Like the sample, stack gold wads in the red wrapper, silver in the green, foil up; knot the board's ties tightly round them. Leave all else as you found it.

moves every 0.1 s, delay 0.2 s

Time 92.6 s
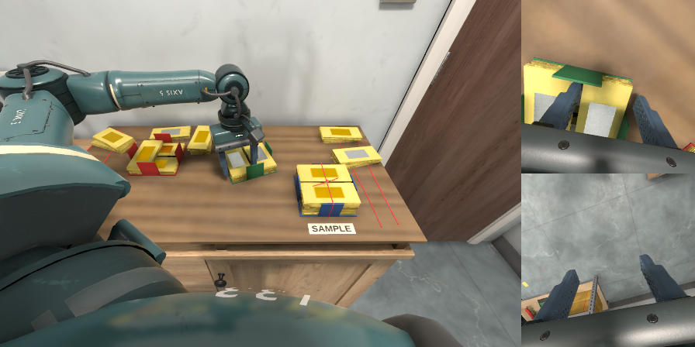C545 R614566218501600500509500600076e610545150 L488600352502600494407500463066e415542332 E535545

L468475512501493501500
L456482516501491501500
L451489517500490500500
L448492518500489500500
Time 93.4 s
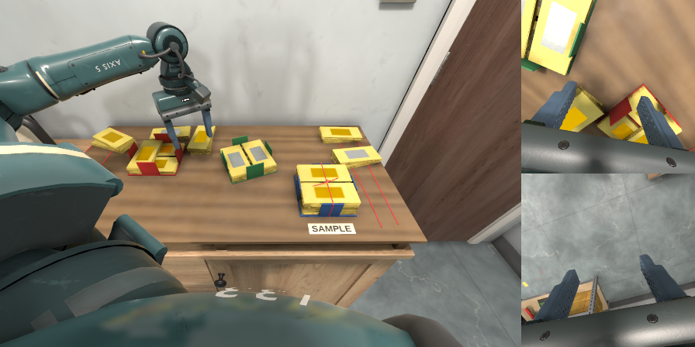C545 R615566218501600500509500600076e610545150 L459585363503600496417500444076e399540318 E535545

L448501518501489501500
L449502518501490502500
L448504518501490502500
L448506518501489501500
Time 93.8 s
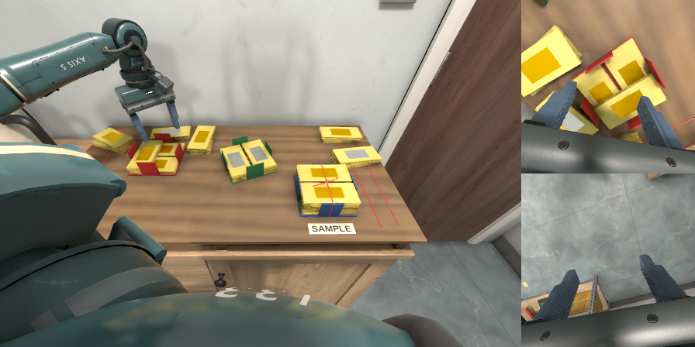C545 R614566218501600500509500600076e610545150 L433585372502600498428500430076e393540310 E535545

L448507518501489501500e498502498
L449508518501490502500e500503502
L451508517501490501500
L458507515501492501500
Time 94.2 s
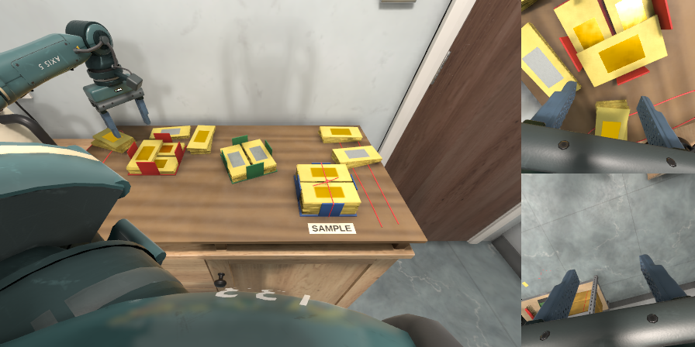C545 R614565217501600500509500600076e610545150 L413587379501600499439500421076e391540308 E535545

L468506511500494501500
L483503507500496501500
hold
hold
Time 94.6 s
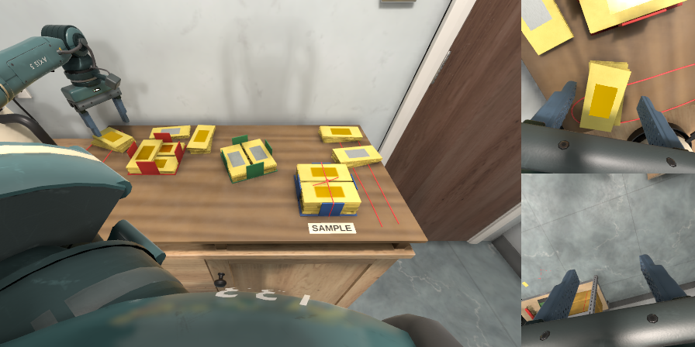C545 R615565217501600500509500600076e610544151 L394590385501600499450499413076e393540310 E535545

L501500500
L501502500500500500497
L503508498501501500500
L505515497
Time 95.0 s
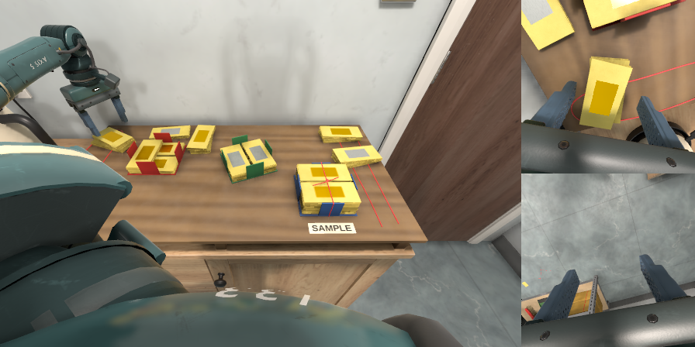C545 R614565218501600500509500600076e610544151 L393590385500600499451499413076e393540311 E535545

L506520496500501499500
L506522496500502499500
L504519497
L502514499
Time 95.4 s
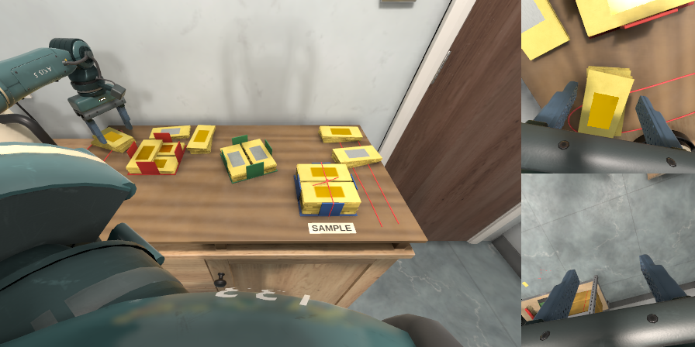C545 R614565217501600500509500600076e610544151 L396597384501600500449500414073e392540309 E535545

L501509500
L501504500500500500497
L500501500
L500500500500500500497
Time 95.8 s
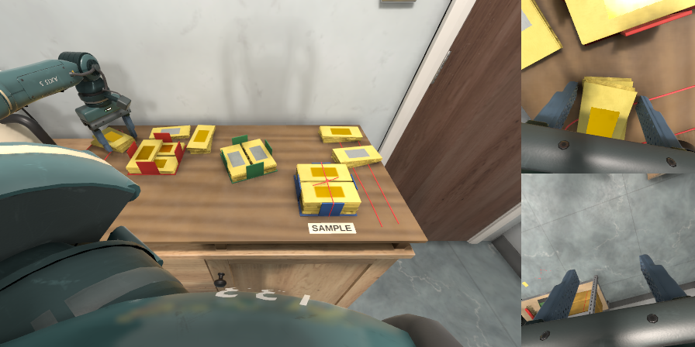C545 R614565217501600500509500600076e610544151 L397602384501600500448500414072e392540309 E535545

hold
L500500500500500500497
hold
L500500500500500500497
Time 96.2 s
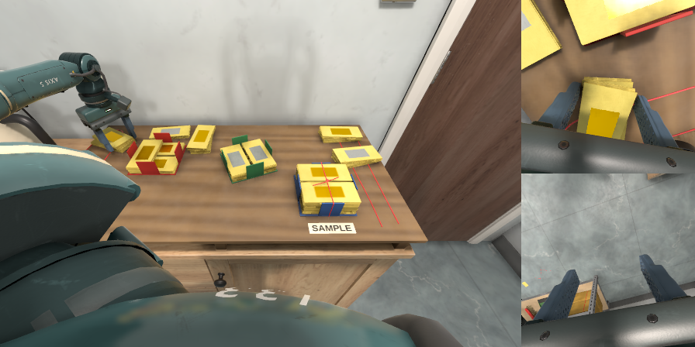C545 R614565218501600500509500600076e610544151 L397602384501600500448500414064e392540309 E535545

hold
L500500500500500500497
hold
L500500500500500500497
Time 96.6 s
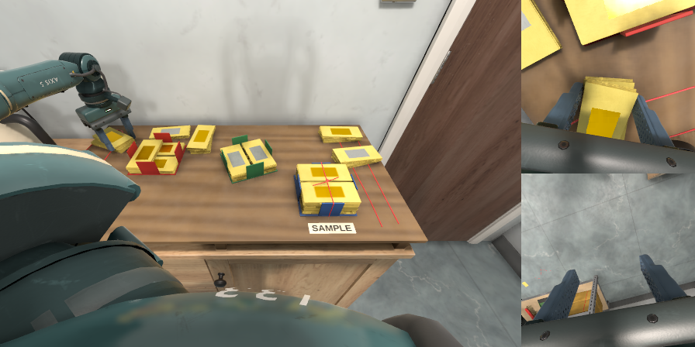C545 R614565218501600500509500600076e610544151 L397602384501600500448500414058e392540309 E535545

hold
L500497500500500500497
L500486500
L501474499500501499497
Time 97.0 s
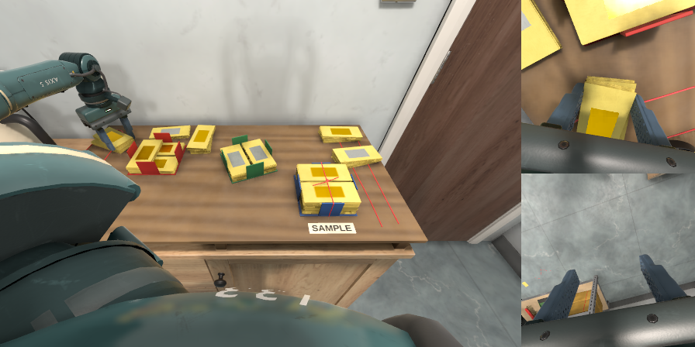C545 R614565218501600500509500600076e610544151 L397602384501600500448500414056e392540309 E535545

L507466496500505499497
L516464490499511499497
Re499500500 L529473481498521499497e495503491
L540485474497530498500
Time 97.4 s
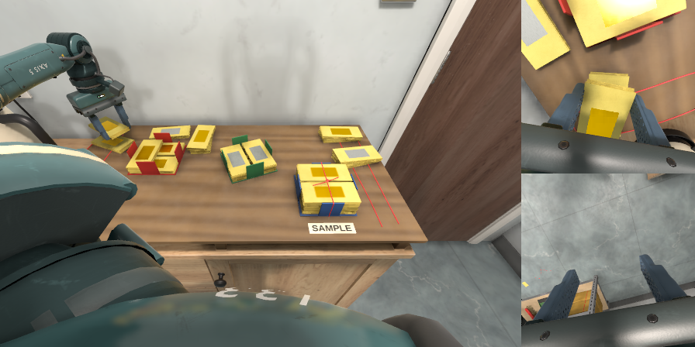C545 R615565217501600500509500600076e610544151 L399590382502600500444501417055e391539308 E535545

L545494470496534497497
L545498469496534497500
L545503469495534498500
L543506470495534499500
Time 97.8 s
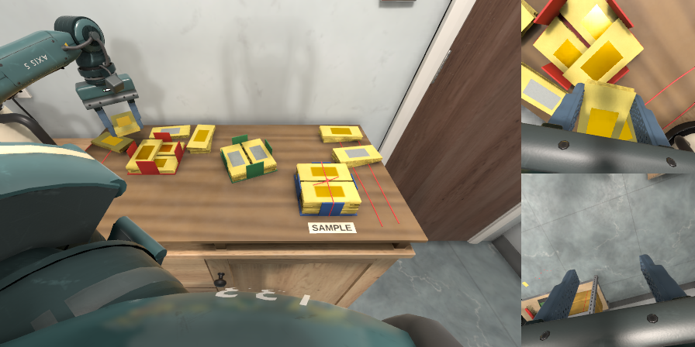C545 R614565217501600500509500600076e610544151 L413584373503600496417500444055e389540304 E535545

L537507475496529499500
L528506481497521499500
L516504489498512499500
hold
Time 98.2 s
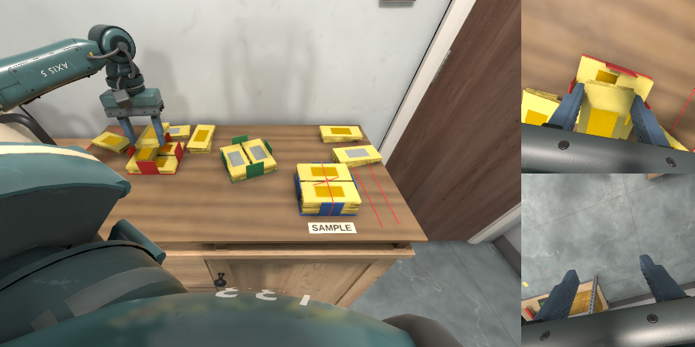C545 R614565218501600500509500600076e610544151 L432586359500599489400499493055e389539304 E535545

hold
hold
hold
L501507500
L501513500499500499500
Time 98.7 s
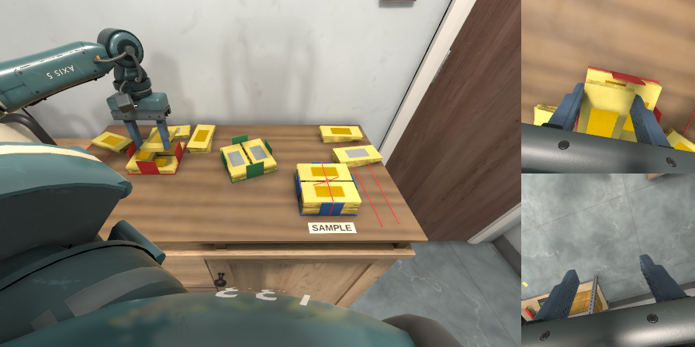C545 R614565218501600500509500600076e610544151 L435587357500599488400500500055e390539305 E535545

L501513502
L501512503
L501514502501499500500
L500517501502499500500
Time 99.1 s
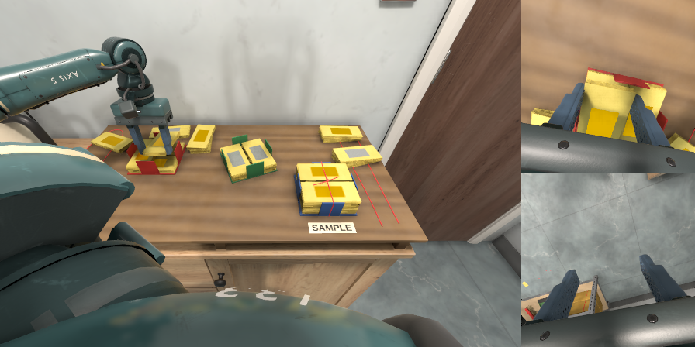C545 R614565218501600500509500600076e610544151 L435590357501599487400501500055e390539305 E535545

L500517500504500500500
L501513500506500500500
L500508499
L500504499501500500511
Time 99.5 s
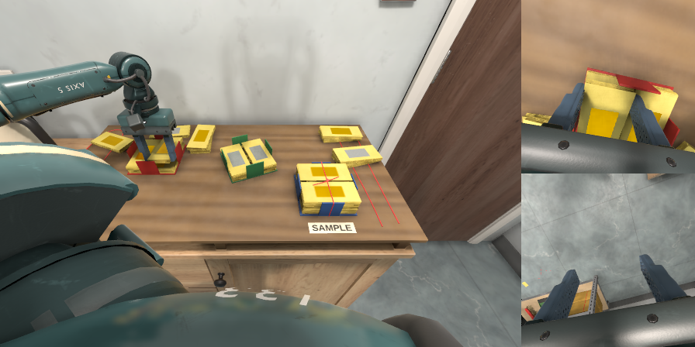C545 R614565217501600500509500600076e610544150 L436598358501599490400501499055e389539305 E535545

hold
hold
hold
hold
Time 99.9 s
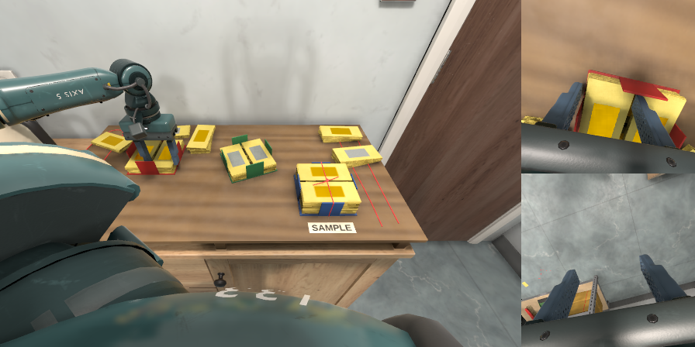C545 R614565218501600500509500600076e610544151 L436600358501600493400501500066e389539304 E535545

hold
L499488500
L497474502500498500510
L489470508501491500500
L478474515501482500500
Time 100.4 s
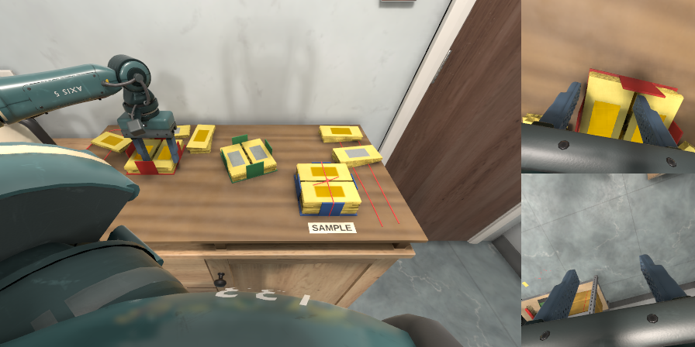C545 R614565217501600500509500600076e610544150 L436596358500600493400500499066e389539303 E535545

L468482522501473500500
L461491527502467501500
L458497529502464502500
L458501529502464502500
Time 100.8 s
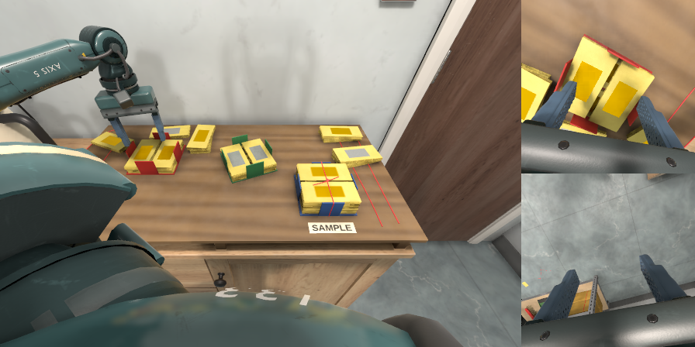C545 R614565218501600500509500600076e610544151 L425586366502600495405501468076e388538302 E535545

L458505529502465502500
L459508528502466502500
L464508524501470502500
L472507519501477502500
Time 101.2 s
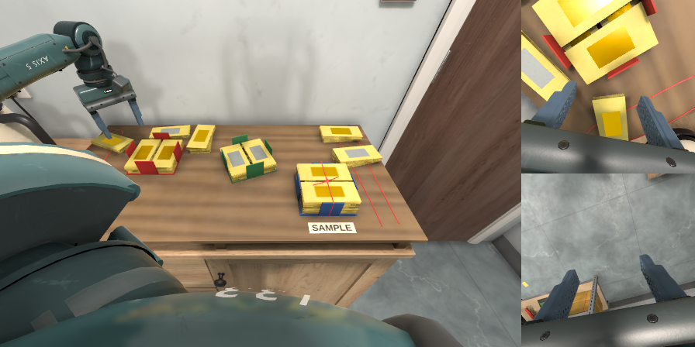C545 R614565218501600500509500600076e610544151 L409587377502600498430500428076e390538305 E535545

L485505511501487502500
hold
L499500500
hold
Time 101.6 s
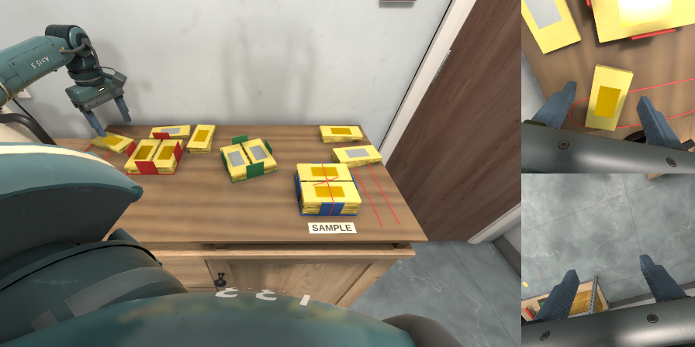C545 R614565217501600500509500600076e610544150 L397590385501600500460500408076e393539310 E535545

hold
hold
L500510499500500500496
L500520497
L500526495500500499500
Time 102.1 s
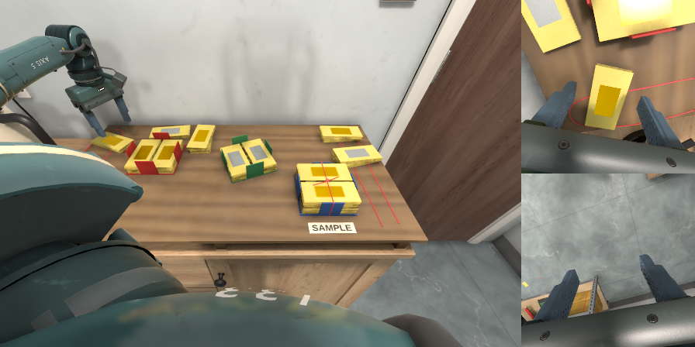C545 R614565217501600500509500600076e610544151 L397589385500600500459500409076e393539310 E535545

L500527495
L500524497
L500518499
L500510500
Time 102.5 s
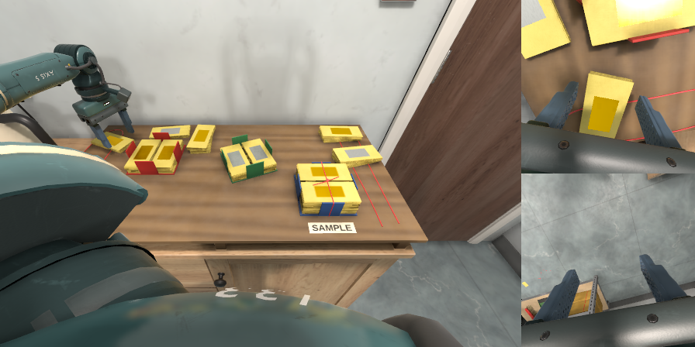C545 R614565218501600500509500600076e610544151 L397598383501600500459500409072e392539309 E535545

L500504500
hold
hold
L500500500500500500497
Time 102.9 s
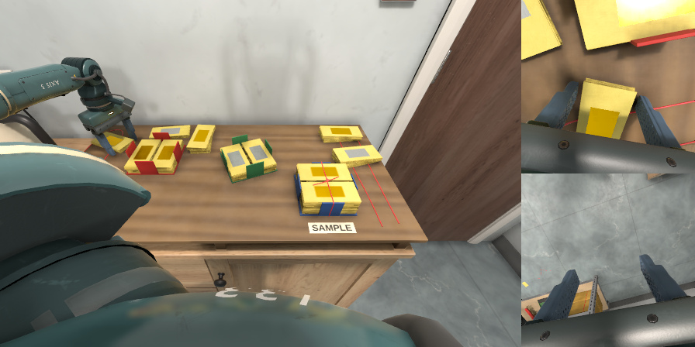C545 R614565218501600500509500600076e610544151 L397605383501600500459500409072e392539309 E535545

hold
L500500500500500500497
hold
L500500500500500500497
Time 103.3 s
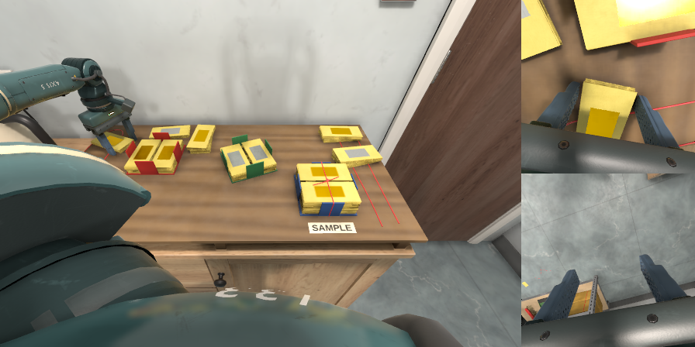C545 R614565218501600500509500600076e610544151 L397605383501600500459500409069e392539309 E535545

hold
L500500500500500500497
hold
L500500500500500500497
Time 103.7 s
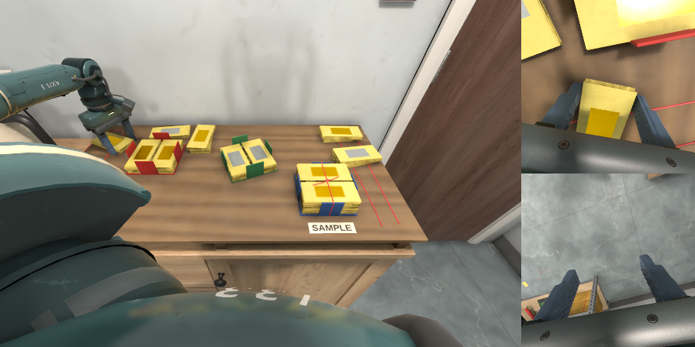C545 R614565218501600500509500600076e610544151 L397605383501600500459500409063e392539309 E535545

hold
L500500500500500500497
hold
L500498500500500500497
L500487500500500500497
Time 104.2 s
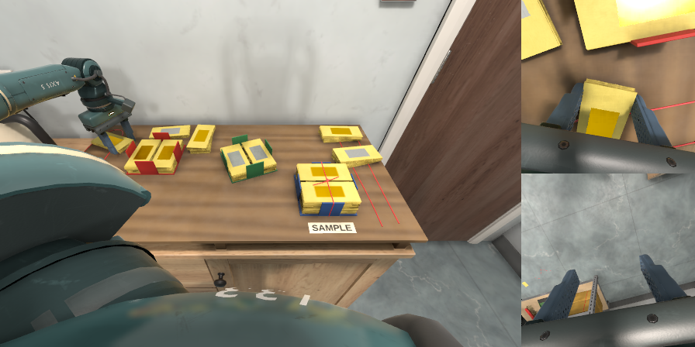C545 R614565218501600500509500600076e610544151 L397605383501600500459500409057e392539309 E535545

L501474500500500500497
L503461500500499500497e498501499
Re499497499 L509455499499498499497e500503501
L526465496499493498500
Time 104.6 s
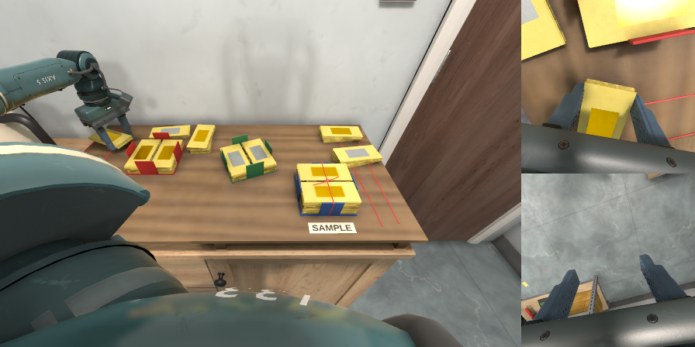C545 R614565217501600500509500600076e610544151 L397599383501600500459500409055e392539308 E535545

L544481494499487497497
L552492493499485496500
L554497492499485495500
L554501492500485495500
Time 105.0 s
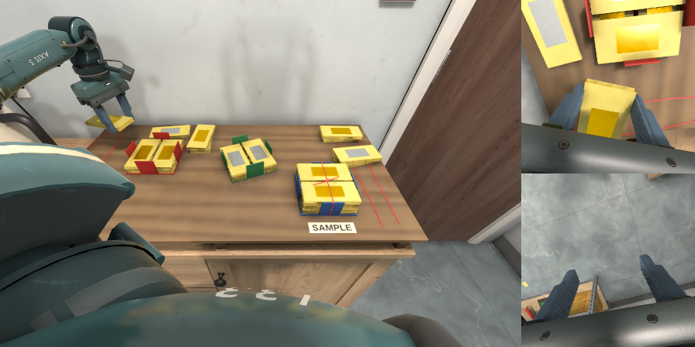C545 R614565218501600500509500600076e610543150 L408585381504600499470501405055e392539309 E535545

L551505493500486495500
L543506494500488495500
L533505495500491496500
L518503497500495498500
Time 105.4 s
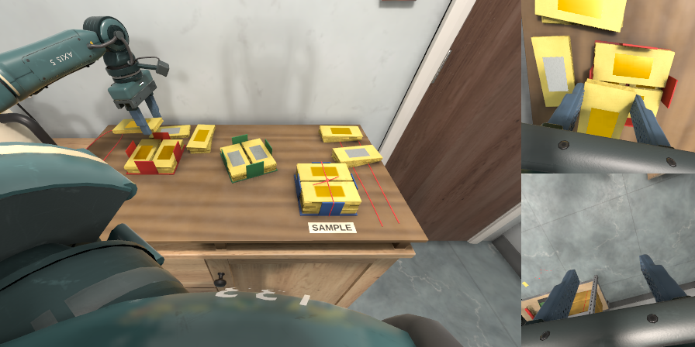C545 R614565218501600500509500600076e610543150 L431585378511599500491501400055e393539310 E535545

hold
hold
hold
hold
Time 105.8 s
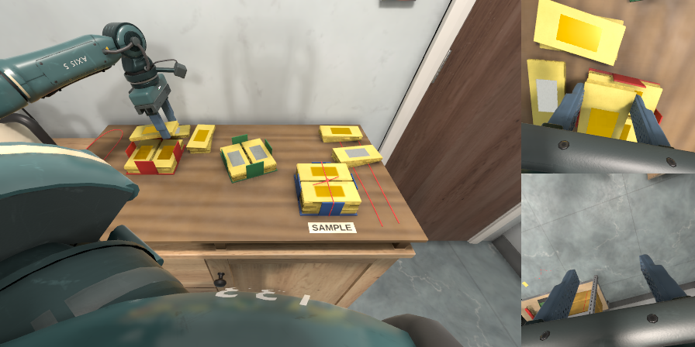C545 R614565218501600500509500600076e610543150 L440586376514599501500501400055e394540312 E535545

L498507499499500500500
L496514499
L496515500499499500500
L497511502
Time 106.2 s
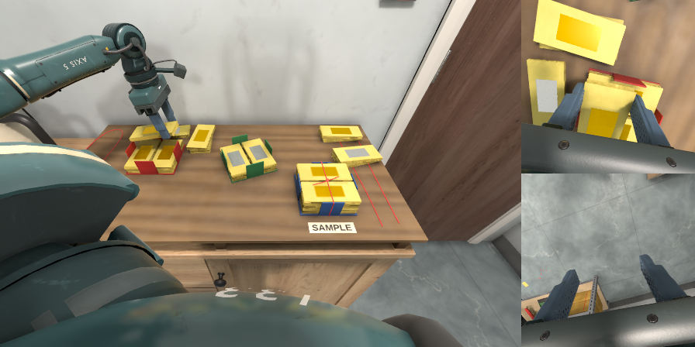C545 R614565218501600500509500600076e610543150 L440586377514599501500501400055e394540311 E535545

L498512502500500502500
L499514502500500505500
L500514501500500509500
L500513501500500510500
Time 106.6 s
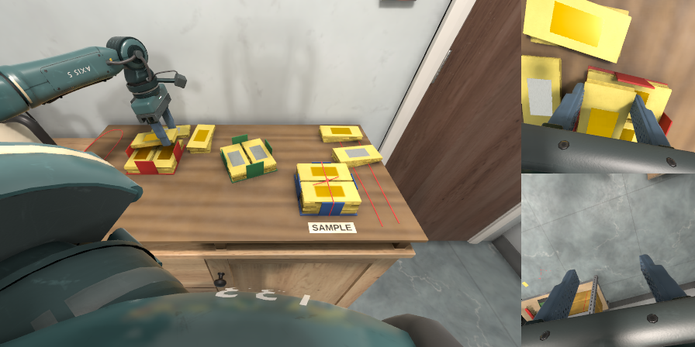C545 R614565218501600500509500600076e610543150 L438592377514599500501500400055e394540311 E535545

L500508501500500507500
L500504500500500503511
hold
hold
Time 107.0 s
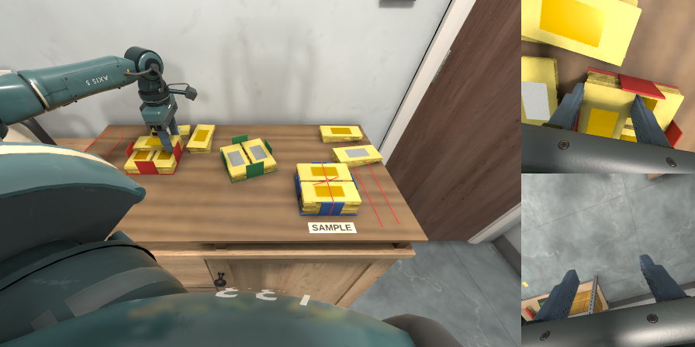C545 R614565217501600500509500600076e610543150 L438598377501600500501500400055e396541315 E535545

hold
hold
hold
L500490500
L500479502500500500510
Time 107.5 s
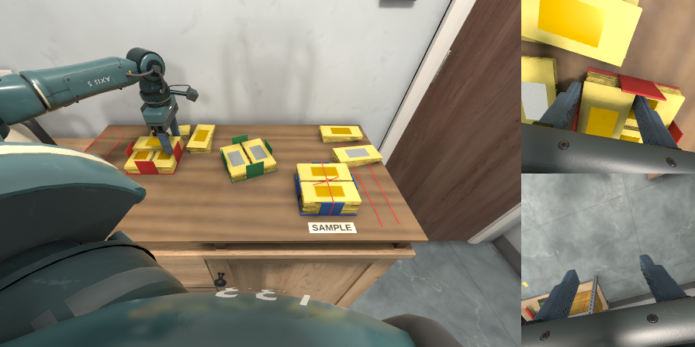C545 R614565218501600500509500600076e610543150 L438599377501600500501500400066e396541315 E535545

L501473510500499500500
L501474519500497500500
L501485531500495500500
Re501500500 L501497539500494500500e526500526
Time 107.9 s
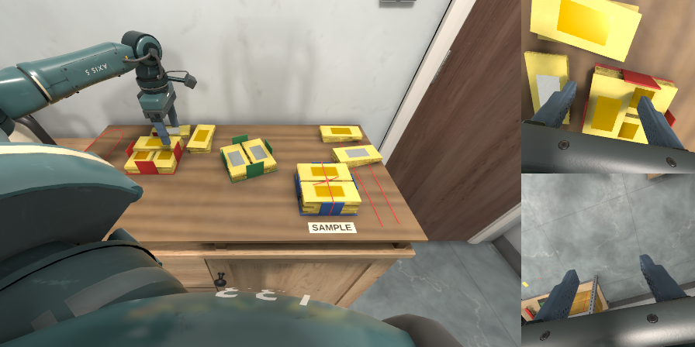C545 R614565218501600500509500600076e610543150 L438590380501600500502500400076e397541316 E535545

L502504535500494501500
L501504526501495501500
L500504513
hold
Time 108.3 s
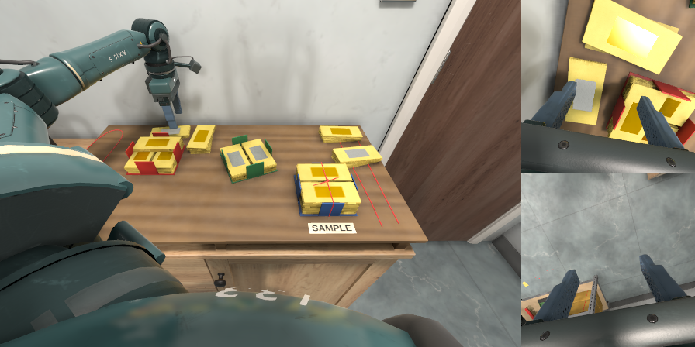C545 R614565217501600500509500600076e610544150 L439589395500600499510499401076e407541326 E535545

hold
hold
L491504502500500500497
L481509503500499500500
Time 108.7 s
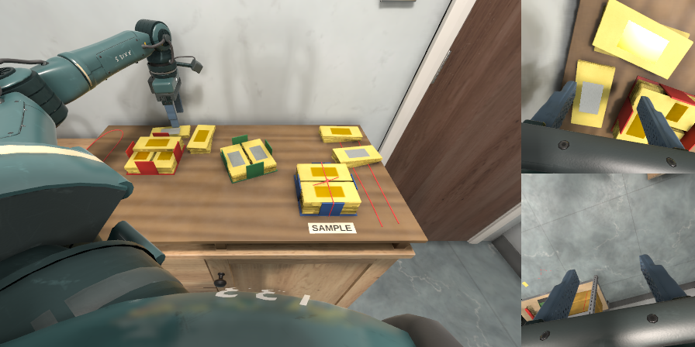C545 R614565218501600500509500600076e610544150 L439589397500600500512500401076e410542328 E535545

L477511502500498499497
L479509502
L487505502500499500497
L496503501
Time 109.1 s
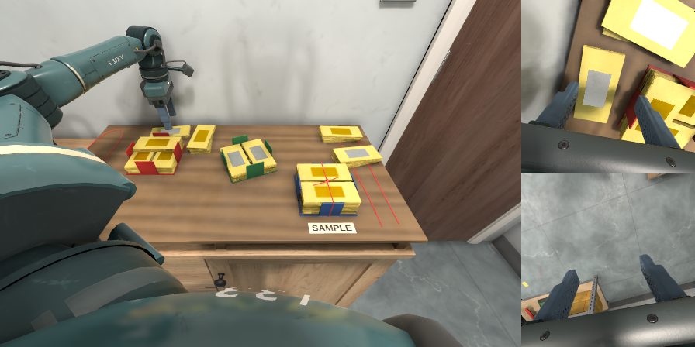C545 R615565218501600500509500600076e610544150 L431593398501600500513500401070e408542327 E535545

L500510500501500500497
L500519500
L499524500500500500497
L500523499
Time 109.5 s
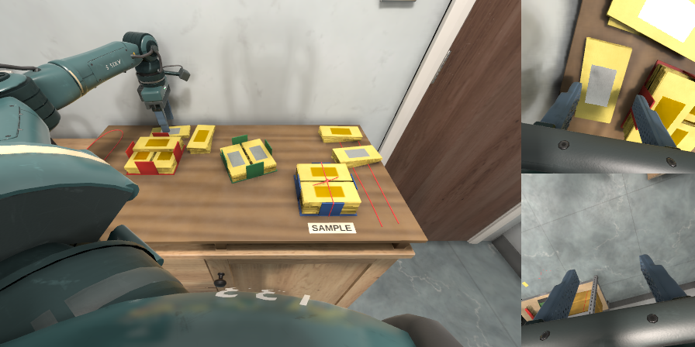C545 R614565218501600500509500600076e610544150 L429597398501600501514501401064e407543326 E535545

L501514496500500500497
L502505492
L501504490499500500497
L501503490
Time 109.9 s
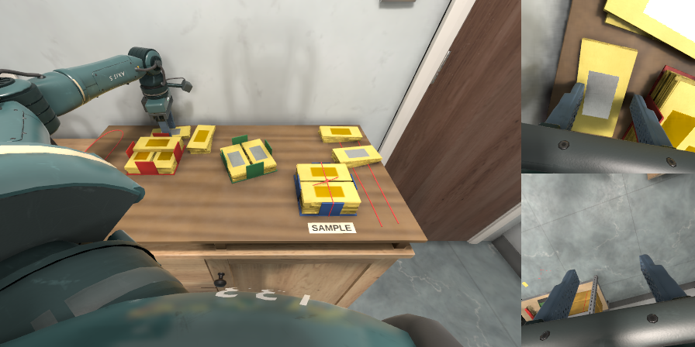C545 R614565218500600500509500600076e610544150 L429603398501600501514501401058e406544326 E535545

L500497493498500500497
L502489498498500500513
L510483504
L518483507
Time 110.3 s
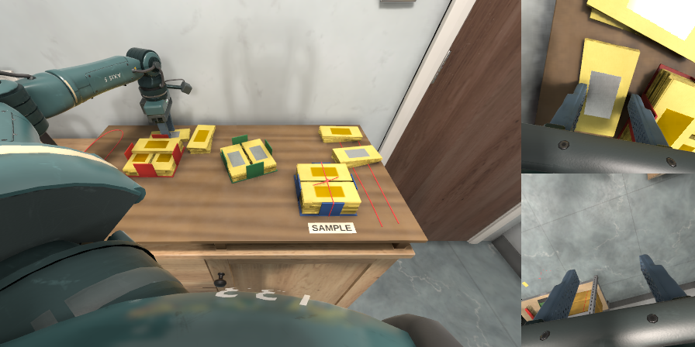C545 R614565218501600500509500600076e610544150 L430603394501600501514501401052e404544323 E535545

L521485509
L520487509
L512492506
hold
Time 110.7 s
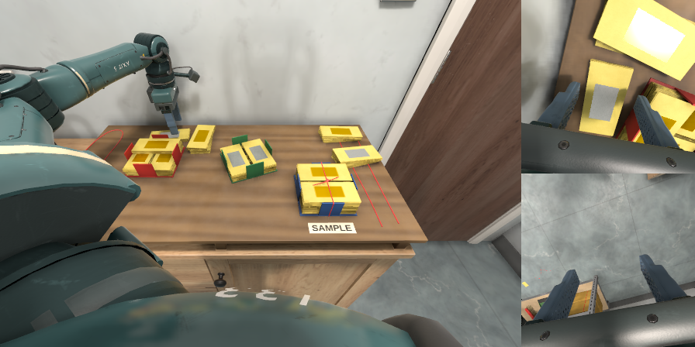C545 R614565218501600500509500600076e610544150 L437595397501600500514500401068e408543327 E535545

hold
hold
hold
L501507499
L501515499500499500500
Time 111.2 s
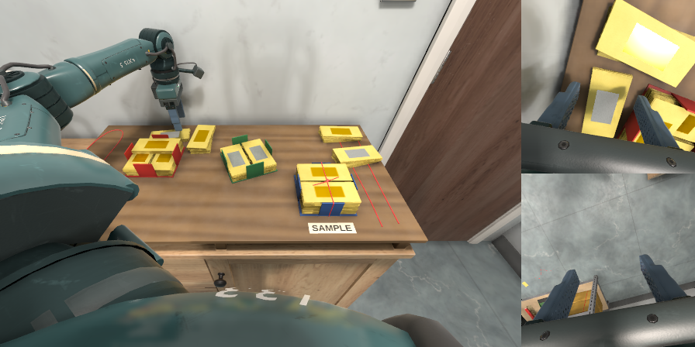C545 R614565218501600500509500600076e610544150 L439594398501600500514500401068e410543328 E535545

L501519500
L500518500
L500517500
L500515500
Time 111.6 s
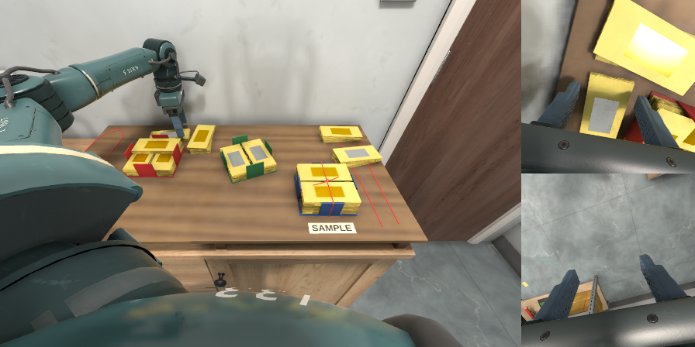C545 R614565218501600500509500600076e610544150 L439599398501600500515500401068e410544328 E535545

L500509500
L500504500
hold
hold
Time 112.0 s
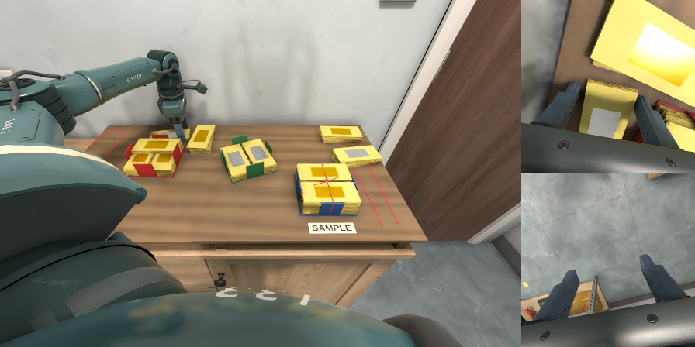C545 R614565218501600500509500600076e610544150 L440605398501600500515500401068e411546328 E535545

L500500500500500500497
hold
L500499500500500500497
hold
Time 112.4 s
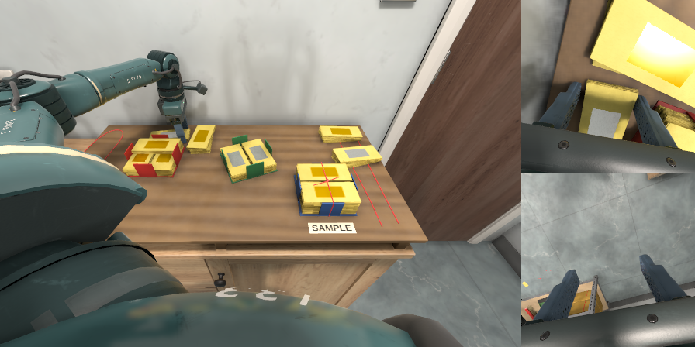C545 R614565218501600500509500600076e610544150 L440606398501600500515500401065e411546328 E535545

L500500500500500500497
hold
L500500500500500500497
hold
